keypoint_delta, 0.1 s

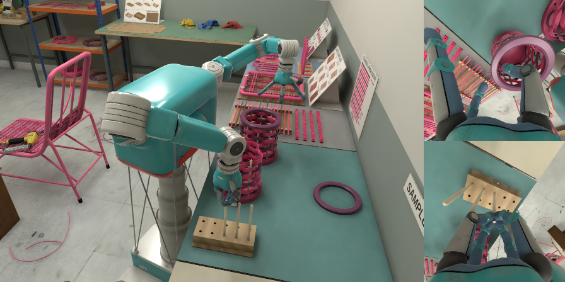R 54 687 726, 0 100 0, -83 0 56, 1, tips 0 -8 122, 8 0 123, 0 7 123, -7 0 123. L 309 599 1272, 0 100 -1, -21 -1 -98, 39, tips 0 26 123, 95 0 110, 0 -26 123, -95 0 109. Base. Camera 880, 1 54 84, 100 -2 0

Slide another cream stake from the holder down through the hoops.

R500485499496501503503501498t500520486i471500476m500472477r529500476 L500500500499500496501500504t500501500i502500498m500500500r498500498
